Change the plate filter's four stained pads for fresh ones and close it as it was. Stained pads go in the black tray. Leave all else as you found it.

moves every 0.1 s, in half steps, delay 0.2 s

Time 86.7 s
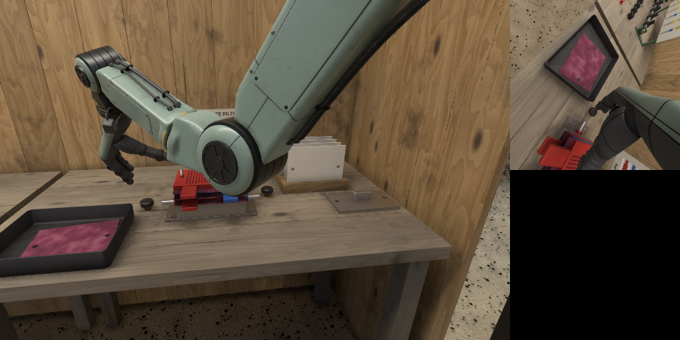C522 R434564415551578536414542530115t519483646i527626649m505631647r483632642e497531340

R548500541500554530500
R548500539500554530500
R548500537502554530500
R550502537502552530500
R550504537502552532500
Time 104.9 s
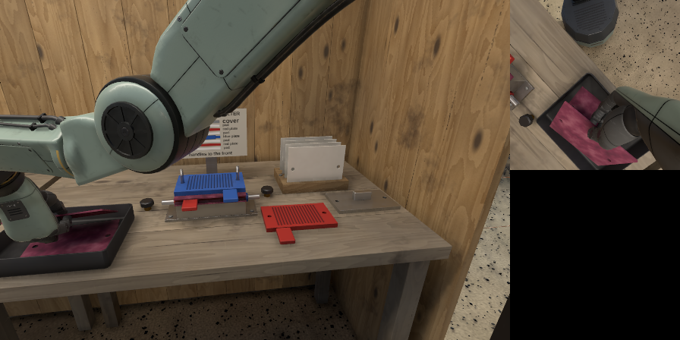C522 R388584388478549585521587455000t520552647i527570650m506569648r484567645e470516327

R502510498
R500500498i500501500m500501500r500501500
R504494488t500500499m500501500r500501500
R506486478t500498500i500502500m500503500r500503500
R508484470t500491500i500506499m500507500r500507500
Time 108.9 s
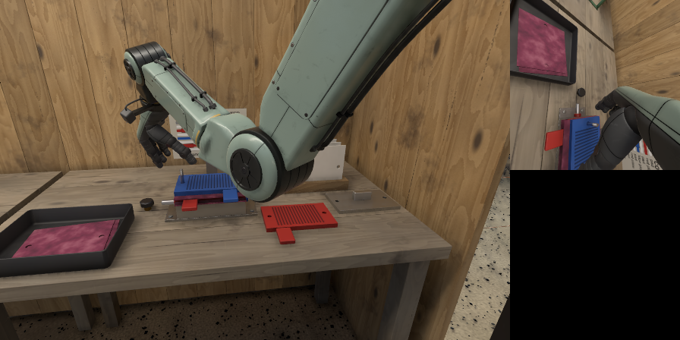C522 R448563423540591513430520569115t519482645i527626649m505631647r483632643e506534342

R550512541502552532500
R550516541502552532500
R550522541502552532500
R548536539504544528500
R542548534504534522500
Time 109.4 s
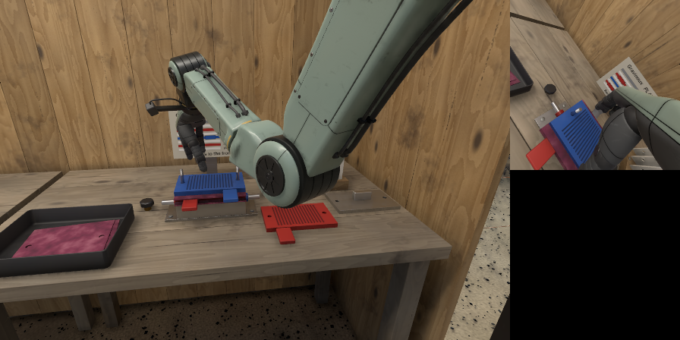C522 R461567434512599500470504595115t519482645i527626649m505631647r483632643e515538342

R528548522502520514500
R512540510502510506500
R504524502
R500508500
R500500500
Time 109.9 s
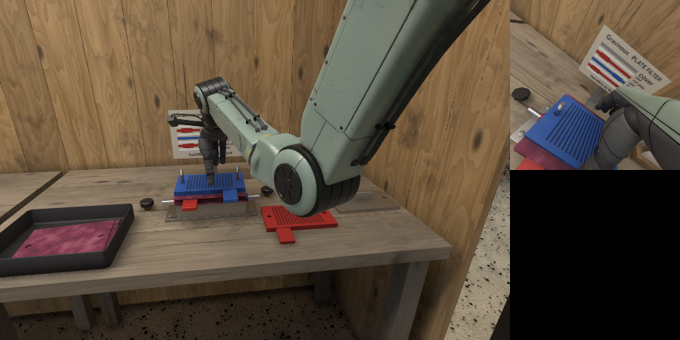C522 R467578440500600500488500599115t519482645i527626649m505631647r483632643e520540339

hold
hold
R502510502
R504522502
R504526502502500500500
R502524502
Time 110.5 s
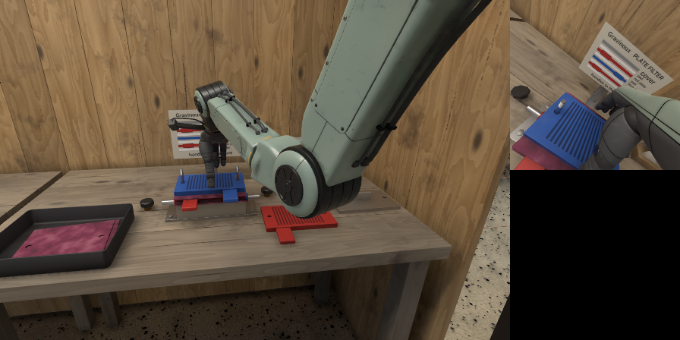C522 R467581440500600500488500599115t519482645i527626649m505631647r483632643e520540339

R502520500
R502516500
R500508500i500505497
Ri500506496
Ri500507495
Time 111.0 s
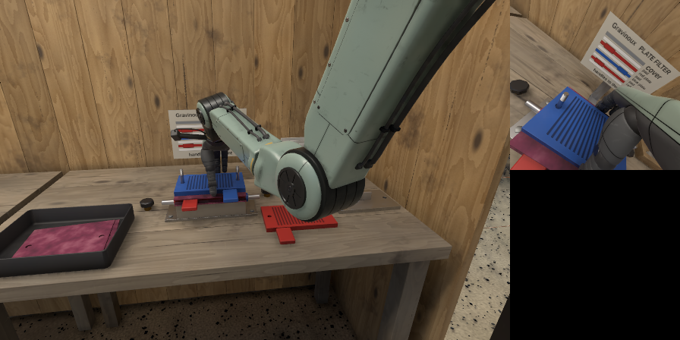C522 R468585441500600501488499599115t519482645i527626649m505631647r483632643e521540338

Rt500502502i500498501m500497502r500497502
Rt500505503i500501500m500494503r500493503
Rt500509504i500501499m500491503r500490502
Rt500511503i500502498m500489502r500489501
Rt500501501i500505497m500488501r500494500
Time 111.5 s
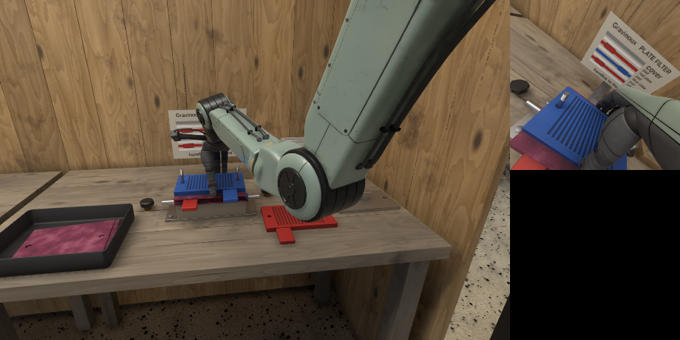C522 R467585441500600501488499599115t519486647i527628648m505627649r483625645e521540338

Rt500504501i500499500m500498500r501497501
Rt500519504i500487504m500496501r501495501
Rt500536505i500480505m500493501r501494501
Rt501542505i500479504m500490501r500494501
Rr500494501
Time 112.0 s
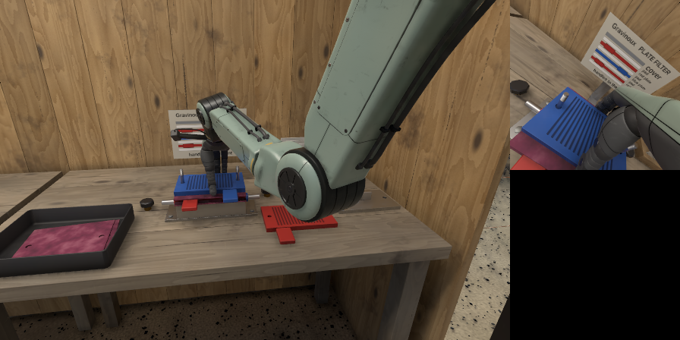C522 R467585441500600501488499599115t519487647i527624649m505623650r484622645e521540338

R500504500500500500500t501543504i500478504m500488500r500493501
hold
hold
R500494500
R500480500
R500458500
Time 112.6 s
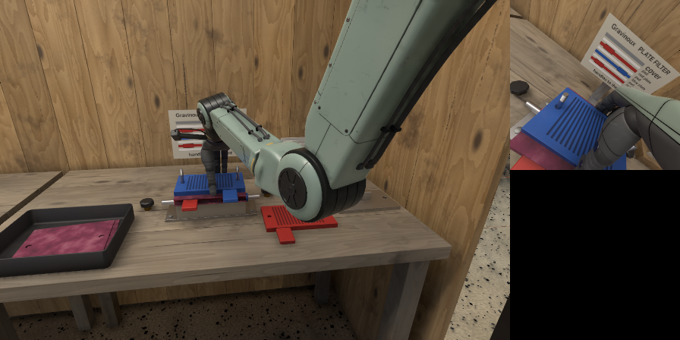C522 R467585441499600502487498599115t519487647i527622650m505621650r483621645e521540338

R500440500500500500500i499481504m500490501
R500428500
R500424500
R500432500
R502448498
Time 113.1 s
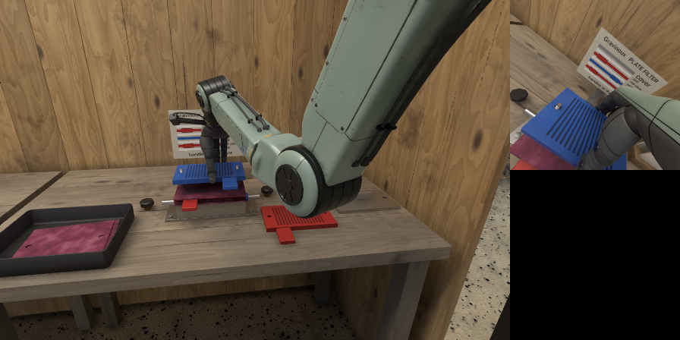C522 R468571441500600502487498599115t520487647i527622650m505621650r483621645e519539341

R514464488
R532478474
R560488461
R585494451
R603502449
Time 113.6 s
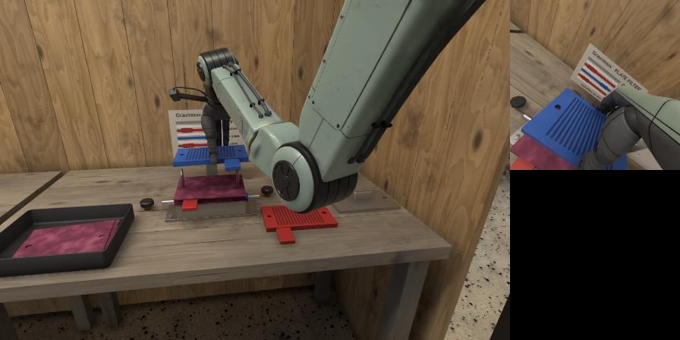C522 R472561437500600502487498599115t520487647i527622650m505621650r483621645e522541338

R610512455
R614522467
R614530475
R612542485498500498500
R606552493
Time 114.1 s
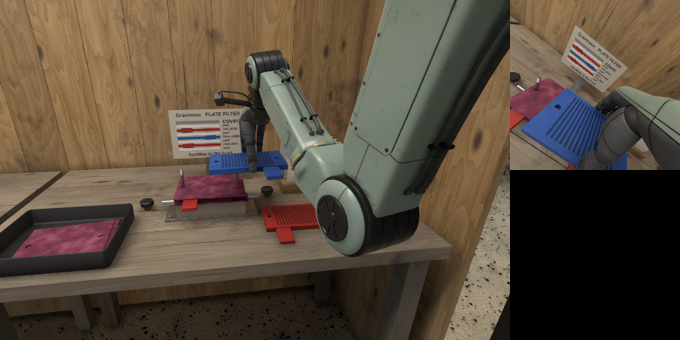C522 R502564426499600502487498599115t520487647i527622650m505621650r483621645e536546321

R596568501498502498500
R582582507
R560590509
R538588508
R518570504t499544504i500482504m501490500
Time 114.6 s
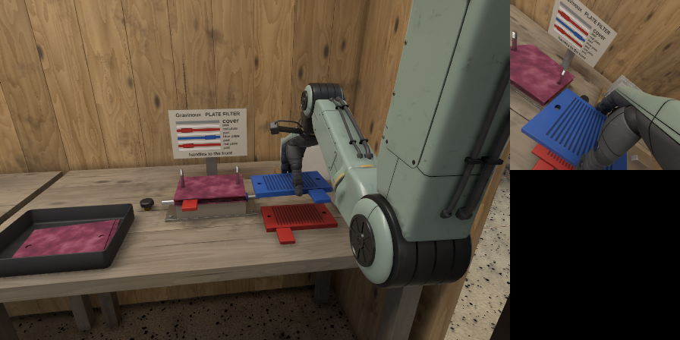C522 R528583425500600500487500599115t520487648i527622650m505621650r483621645e541547312

R504546500
R500520500500500500500
hold
hold
hold
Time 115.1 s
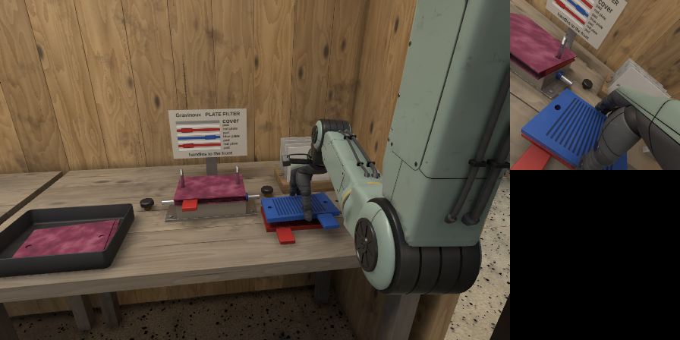C522 R532597426500600500487500599115t519487647i527622650m505621650r483621645e541547311

R500510500502500504500
R500522500504500506500
R500522498502498506500
R500516500t499533505i500487503m501492500r500495501
R500510500t500511503i500496501m500497500r500498500
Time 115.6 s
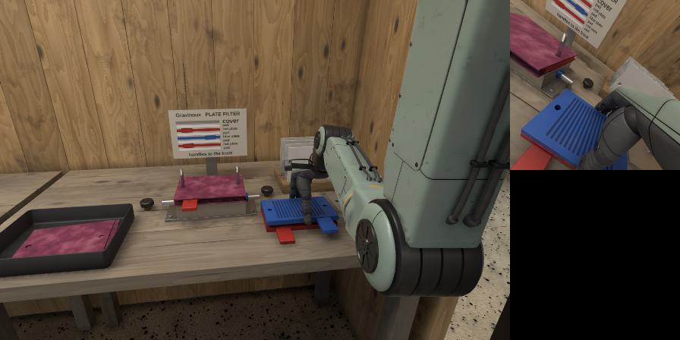C522 R532601426496600502487498599115t519487647i527622650m505621650r483621645e541547310

Rt500499500i500501500m500501500r500501500
hold
Rt500501500i500502499m500502500r500502500
Rt500501500i500502499
Rt500497498i500504498m500503499r500503500
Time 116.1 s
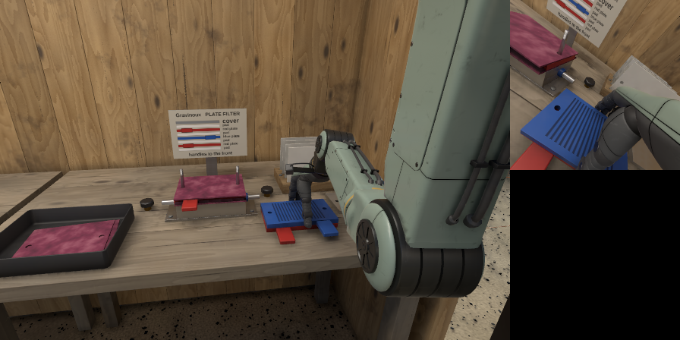C522 R532602426496600502487498599115t519484646i527623650m505623650r483622645e541547310

Rt500494496i500509496m500509497r500508498
Rt500492495i500515493m500509496r500510496
Rt500497498i501517492
Rt500501500i500507496
R500496500i500501498
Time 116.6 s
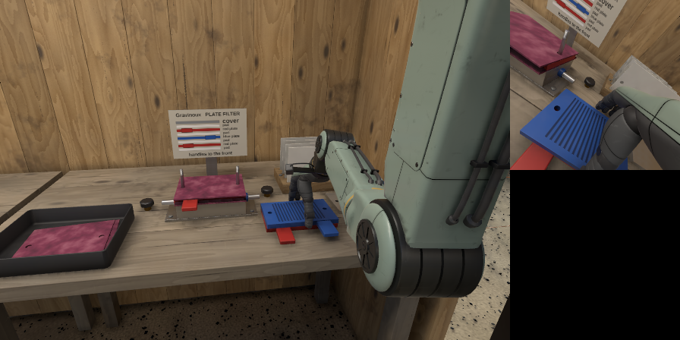C522 R532602426496600502487498599115t519477642i527632647m505632646r483632642e541547310

R500480500t500502501i500500499
R500460500i500494502m500498501r501500501
R494448498500496496500t500504502i500492502m500495503r501496503
R488444496500488490500t500507504i501490501m500491503r500492504
R476450492500474482500t500509505i501492500m500490503r500489503
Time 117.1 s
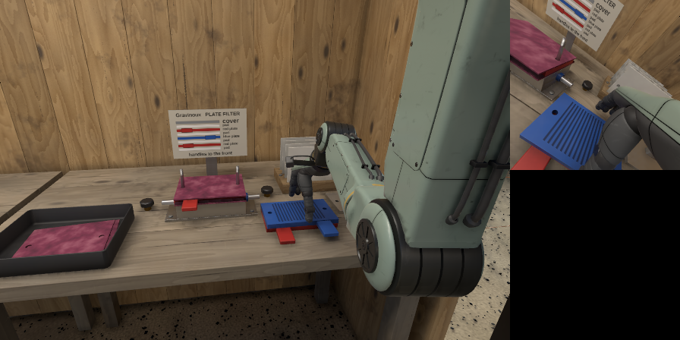C522 R531595426497600502485498599115t519481644i527621650m505631647r484633642e541547310

R468458490498462476500t500510504i500493499m500489502r500489502
R464468488498454470500t500510502i500493499m500490500r500490501
R462474488498448468500t500508501i500492500m500490500r500490500
R460480486498446466500t500509500i500490500m500490500r500489500
R460482484498446466500t500509500i500489500m500490500r500489500
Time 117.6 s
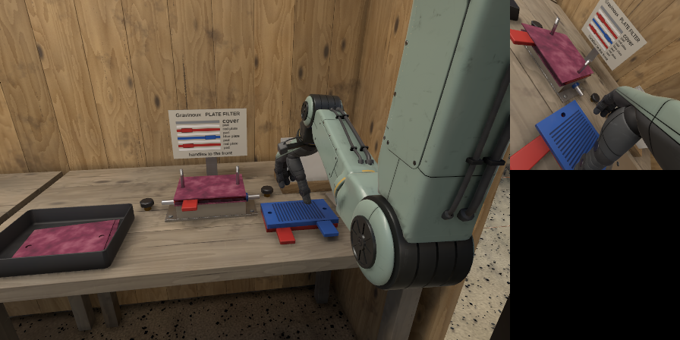C522 R524584423521598505451506587097t519495649i527608650m505614650r484616646e540547314

R460484484500446468500t500510500i500489500m500489500r500489500
R460486484500448470500t500510500i500490500m500489500r500489500
R458490482500448470500t500510500i500490500m500489500r500489500
R458492482500446470500t500510500i500489500m500489500r500489500
R460492482500446470500t500510500i500489500m500489500r500489500
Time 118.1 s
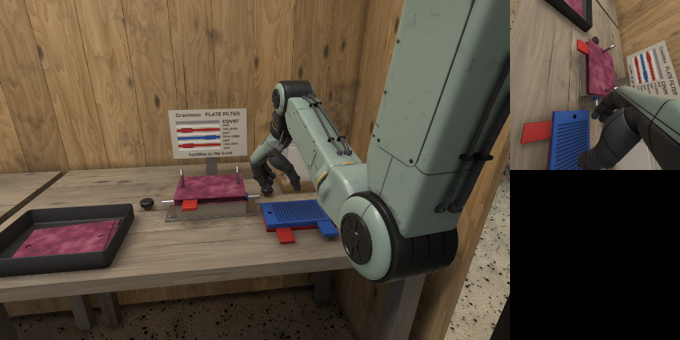C522 R514579419544587523419527552065t519510649i527592650m505597650r484598645e538547316

R460494482500446470500t500510500i500489500m500489500r500489500
R460496482500444470500t500510500i500494500m500489500r500489500
R460498482500444470500t500510500i500494500m500489500r500489500
R460500484502446472500t500511500m500495500r500495500
R462502484502446472500t500511500m500495500r500495500
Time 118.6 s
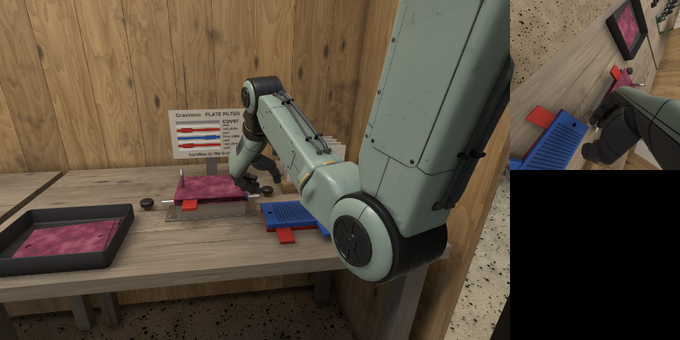C522 R502577415548572550415553506034t519525649i527578650m505580650r484581646e535547317

R462502482500444472500t500504499i500497499m500498499r500497500
R462502484500444472500t501514496i500491497m500493498
R462506486500444472500t500502500i501500500m500499500
R464508488500444472500t500505499i500499500m500499500
R466508490502444474500t501512496i500495498m500497499
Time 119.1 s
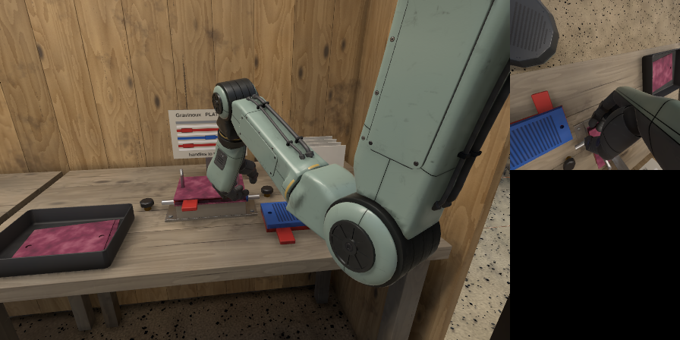C522 R491577412533559574441574467012t520540647i527570649m505573649r484576646e534547316

R464508490502444474500t500499501i500502501m500501501
R466512492500444474500m500502501
R464514496500444474500i500506502
R462518500500450478500
R462520506500460482500
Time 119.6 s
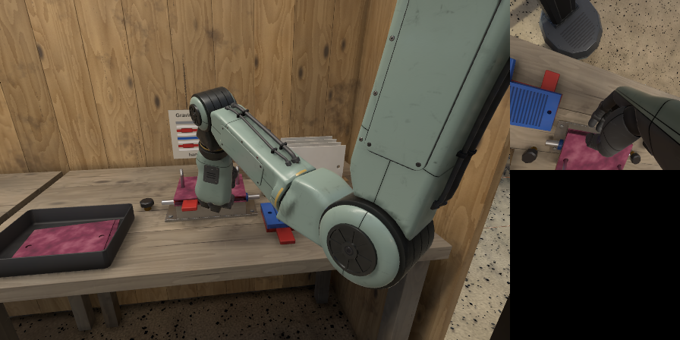C522 R480580410503553585486584448016t520539649i528574650m505575650r484575646e532547316

R470522514502474488500
R482520518500486494500
R492512512500494498500
hold
R500500498500500500500
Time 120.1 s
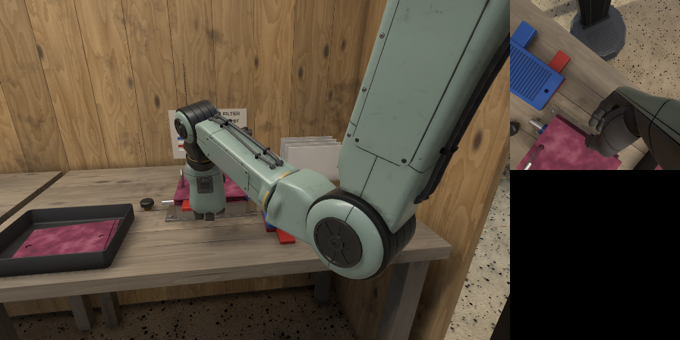C522 R472585413489553584506585448017t520538649i527574650m505575650r484575646e529546319

hold
R500500502
R498506514
R498510526
R498510530
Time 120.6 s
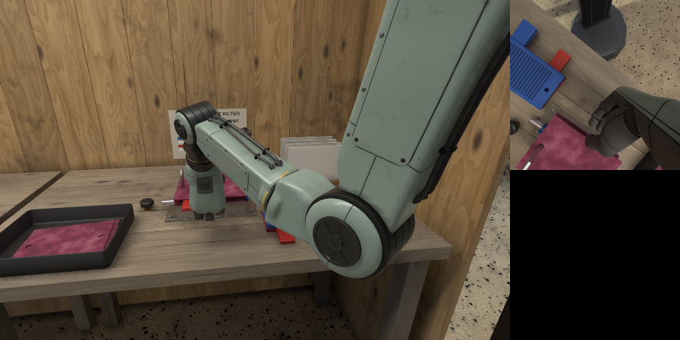C522 R472586414489553584507585448017t520538649i527574650m505575650r484575646e528546319

R498508526
R498502522
R498498518
R498492510508500500500
R498484504516500502500
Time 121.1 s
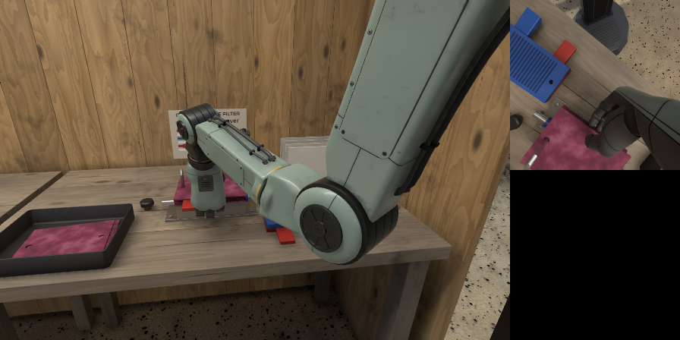C522 R471587421490553584507585448018t520538649i527575650m505575650r484575646e526545324

R500478500524500504500
R502478498532500504500
R500482498530500502500
R500486504524500502500t500503500i500497500m500498500r500498500
R498492510516500502500t500506500i500499500m500494500r500495500
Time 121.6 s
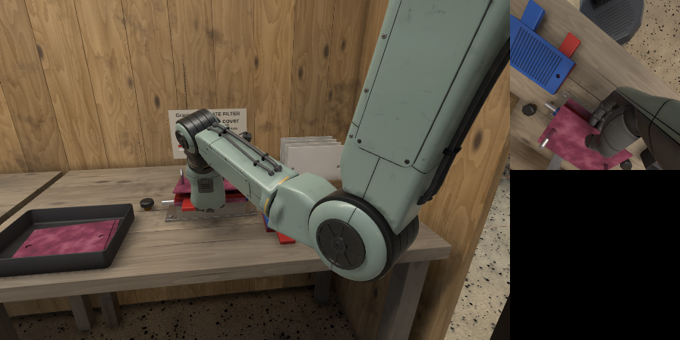C522 R471581421489532594504595468018t520538649i527575650m505575650r484575646e531547316

R498496514510500502500t500506500r500495500
R498498512t500506500m500499500r500495500
Rt500505500r500495500
Rt500505500r500495500
Rt500505500r500500499
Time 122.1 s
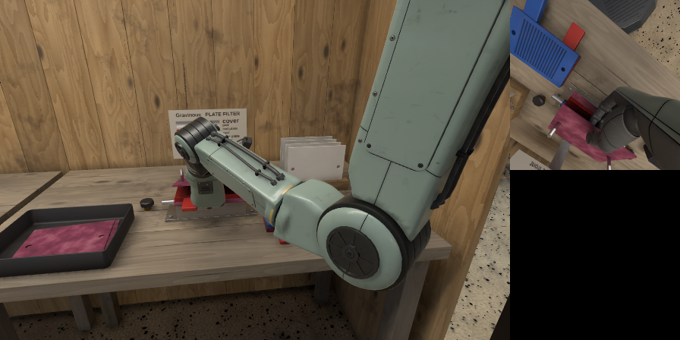C522 R471580424488524596503597476008t520546649i527574650m505572650r484569646e532547315

Rt501509496i500493498m500496498r500498499
Rt502521491i499486496m500492497r500496498
Rt504531484i499480493m500489496
Rt504531484i499483493m500490496r501495498
R500500498502500500500i500483493
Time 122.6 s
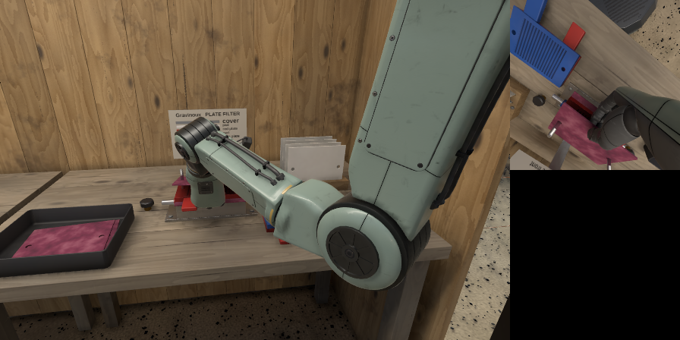C522 R471580424488524596503597476000t520552647i527569649m505569649r483568645e532547315

R500498498510500496500i500482493m501491496
R500494496518500492500
R498490494522498492500t503530485
R498482496522498494500
R500464498514500496500
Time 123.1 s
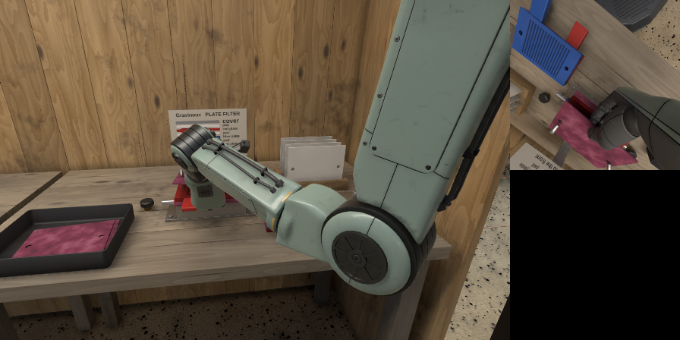C522 R471578424488513598508599487000t521552647i528570650m505568649r484567645e533547313

R500446498506500498500
R500438500
R498442500
R490454498
R478468492
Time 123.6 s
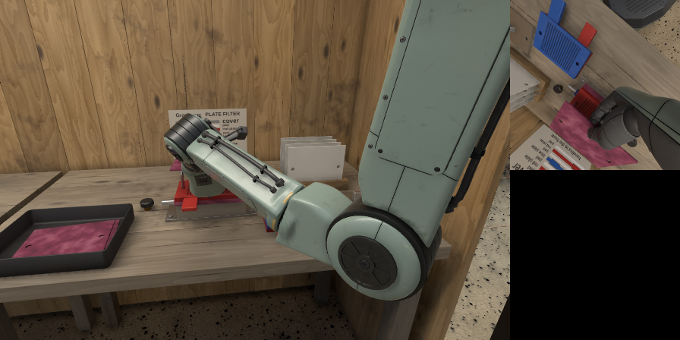C522 R471564423488508599510599494000t521552647i528570650m505568649r484567645e533547313

R450474479498500500500
R424478469494498498500
R404484461490496498500
R394490455488496498500
R391498453486494498500
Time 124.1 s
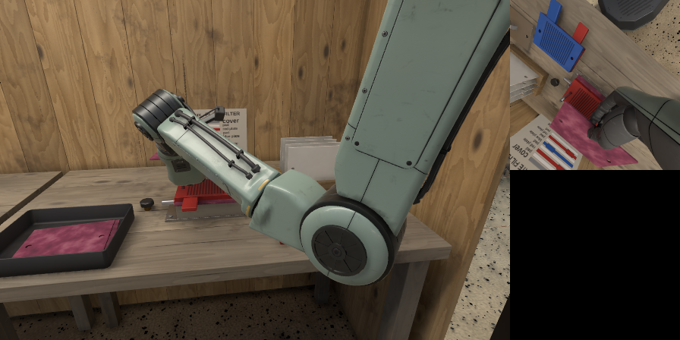C522 R455558416487512598511599489000t521552647i528570650m505568649r484566645e523545318

R388504455484494498500
R390510455484494498500t502529485i498481492r500498499
R390516455484494498500
R392522455484494498500
R394526457484494498500
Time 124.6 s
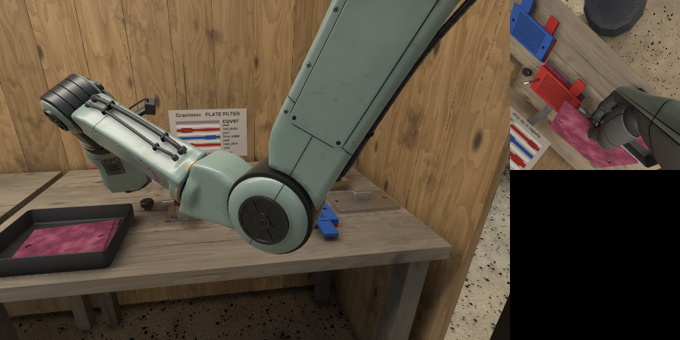C522 R424560403483526595514596476000t521552647i528570649m505568649r484566645e501538323

R398534457484494498500
R402536459484494498500
R414540463486494498500
R426540469490494500500
R444538475494496500500
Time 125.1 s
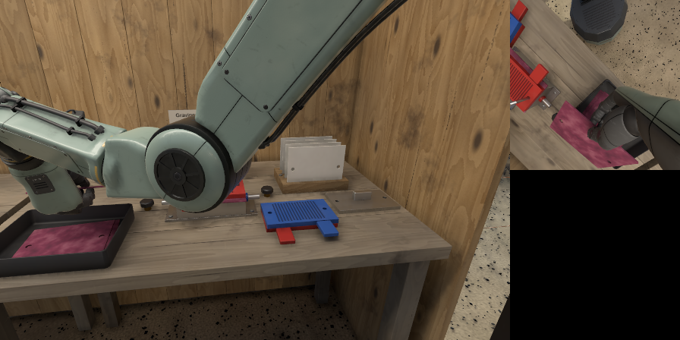C522 R396570391480539590519591464000t521552647i528570649m505568649r484566645e479525325

R464532486496498502500
R482522494
R494508498
R500502500498498500500
hold
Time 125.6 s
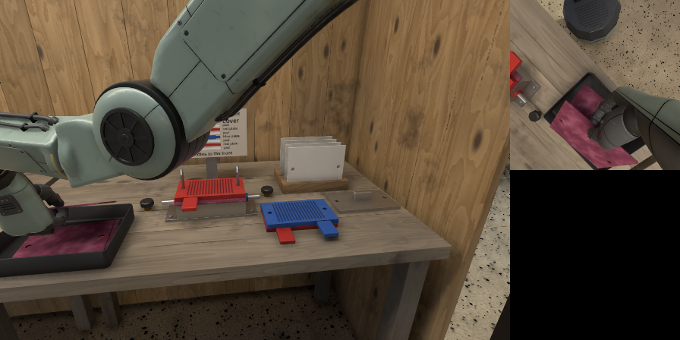C522 R387577387479542588519591462000t521552647i528570649m505568649r484566645e471517325

hold
R502508500498498500500
R502522498494498498500
R504530498490498494500
R502528498490496494500t502527487
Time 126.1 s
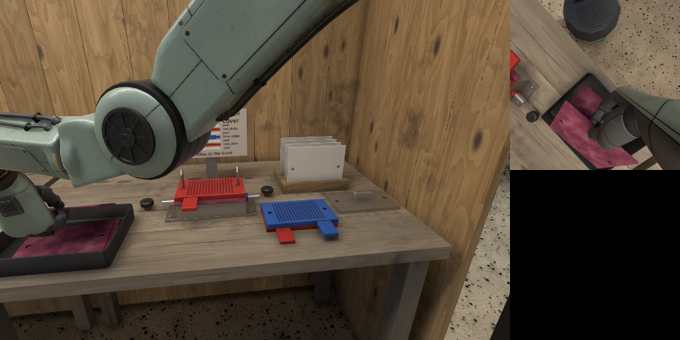C522 R387580387478545587521589459000t521552647i528570649m505568649r484566645e471517326

R502524498t500514495i499491497m500496499r500499500
R502520498496498500500t500499500i500500501m500500501r500501500
R502512500498500500500i500501500m500501500
Rr500501500
R502496494t500500499i500501499m500501499r500502500
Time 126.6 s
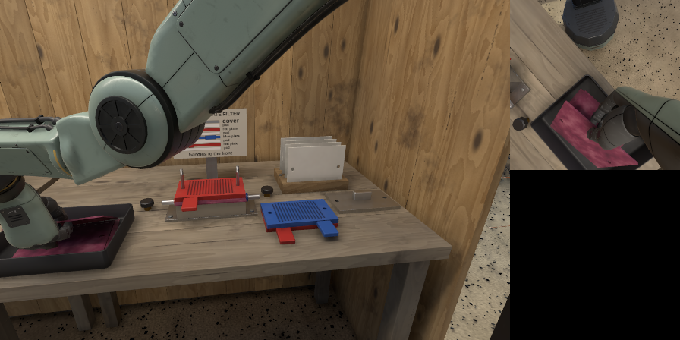C522 R388586387478550584524586455001t521550648i527571650m505569650r484567645e469515327

R504488482i500501500m500502500r500502500
R508484472t500494500i500505500m500506500r500506500
R510482466t499487501i500509500m500509500r500508500
R508482468i500509499m500507500r500507501
R506484476t499492501i500507499m500502500
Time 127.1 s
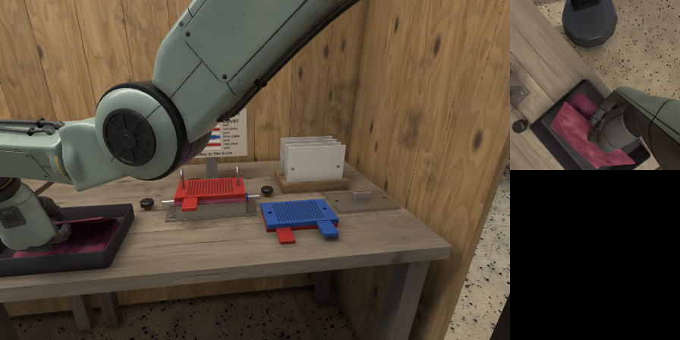C522 R389583381478550584524586455013t520544647i527577650m505575649r484573645e472519324

R504492486i500501500
R502498494i500497501
Ri500495501
Rt500499500i500495500
R500498500
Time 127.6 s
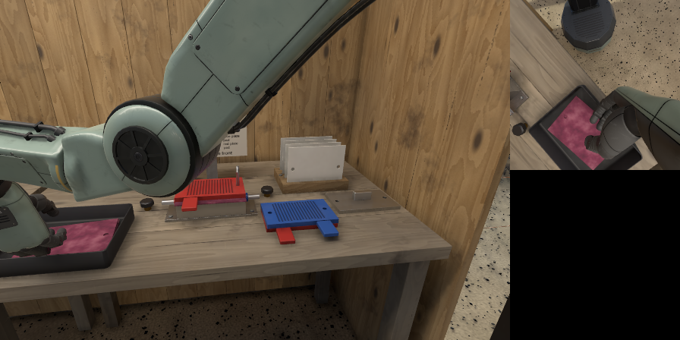C522 R390581378478550584524586455023t519536648i527580650m505577649r484577646e474521322

R500486498
R500470496t500498500i500501500m500501500r500502500
R508460502500502502500t500495500i500505500m500504500r500506500
R522456512500508504500t500492500i500508500m500508500r500509500
R536460526500522508500t500490500i500510500m500510500r500510500
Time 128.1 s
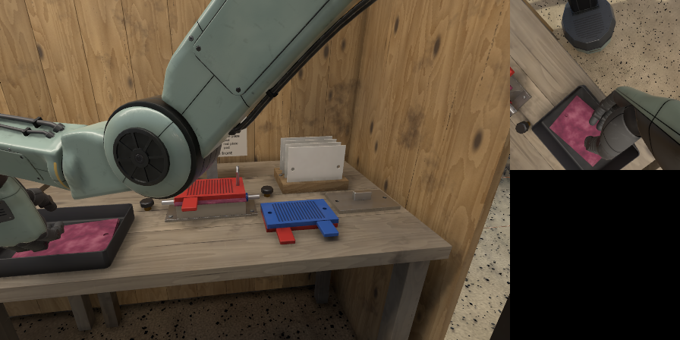C522 R391575377478550584523586455026t519534648i527579650m505579649r484579646e475522322

R546462539500538516500t500489500i500511500m500511500r500511500
R550470545500548524500t500489500i500511500m500511500r500511500
R546478541500554528500t500488500i500511500m500511500r500511500
R540482538498556528500t500488500i500511500m500511500r500511500
R538486538498558526500t500488500i500511500m500511500r500511500
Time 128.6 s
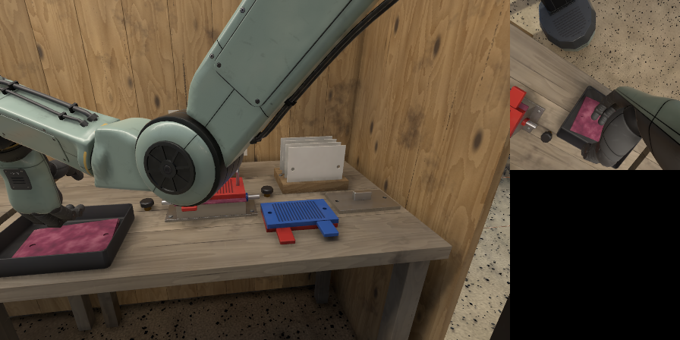C522 R404566387501549587490587451059t519518649i527595650m505595649r484596646e481526326

R540488540500558526500t500489500i500511500m500511500r500511500
R540486542500556528500t500489500i500511500m500511500r500511500
R542488542500556530500t500489500i500511500m500511500r500511500
R542490540500556530500t500489500i500511500m500511500r500511500
R542492540500556528500t501489499m500511500r500510500
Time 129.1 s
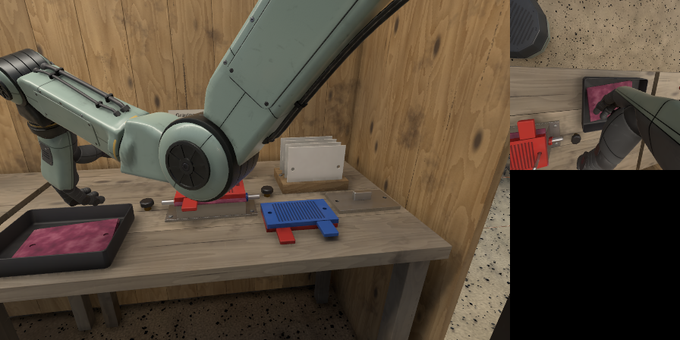C522 R416563398533555577444577469094t519499649i528613650m505613649r484614646e486528332

R542492542500556528500t501490498i500510498m500511499r500510499
R544492544500556528500t500490496i500510496m500511497r500511497
R546494545500556530500m500507498
R548496545500554530500r500504498
R548498545500554530500
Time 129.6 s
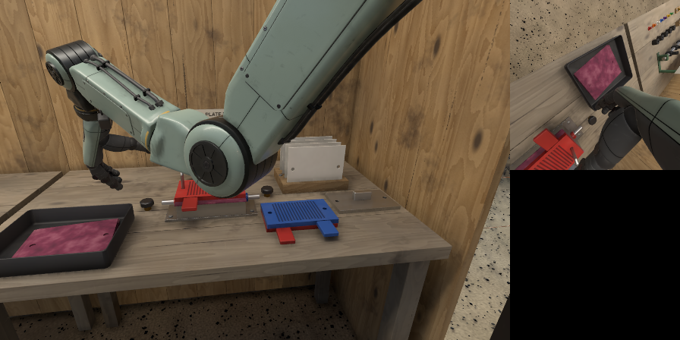C522 R429561409551569552417556507115t519484645i528629647m505630647r484630644e492530337

R548498545500556530500
R548500545500554530500
R548504543500554532500
R550506543500554532500
R550508543500554532500
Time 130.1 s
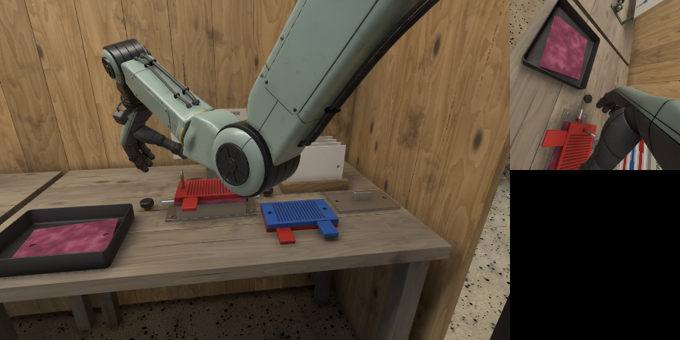C522 R442562420548585524420531551115t519482645i528630646m505630647r484631643e501532342

R550510541502554532500
R550514539502554532500
R550518539502552532500
R550524539502552532500
R550532539502552532500
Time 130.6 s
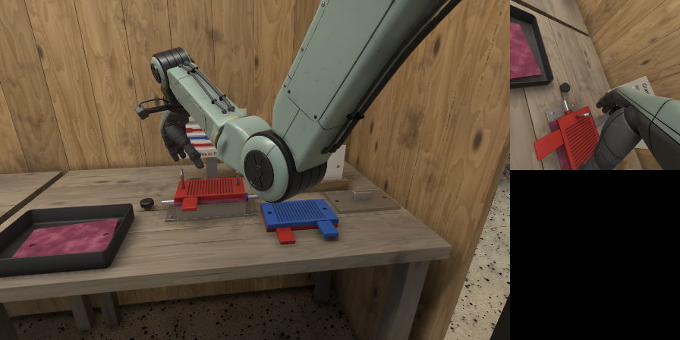C522 R455566431526597504450510586115t519482645i528630646m505630647r484631643e511536343

R548544535502546530500
R542556530504536524500
R530558520504524516500
R516550510502512508500
R504532502
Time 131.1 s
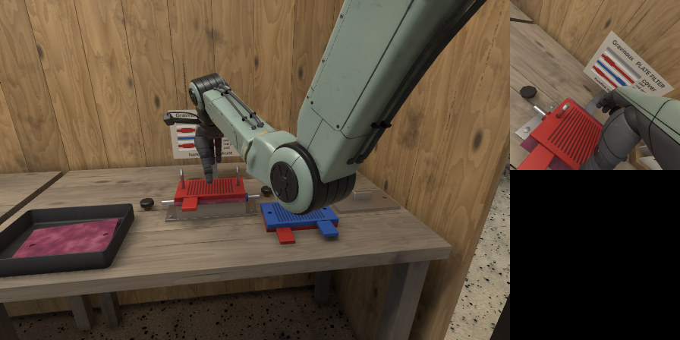C522 R466579440501600500486501599115t519482645i528630646m505630647r484631643e519539340

hold
hold
hold
R500502500
R498512500
R496524502502500500500
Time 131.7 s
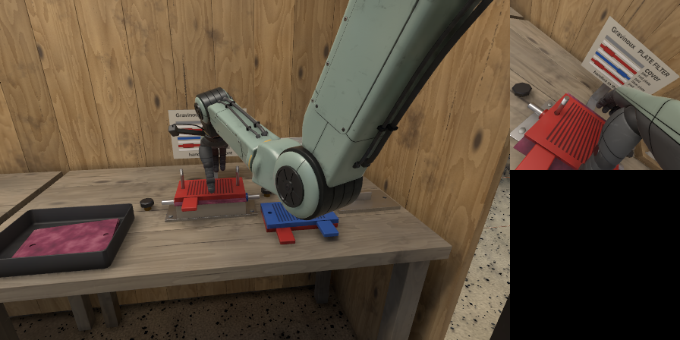C522 R466583440500600500487500599115t519482645i528630646m505630647r484631643e520540339

R496526500
R498522500502500500500
R500518500
R500514500
R500508498
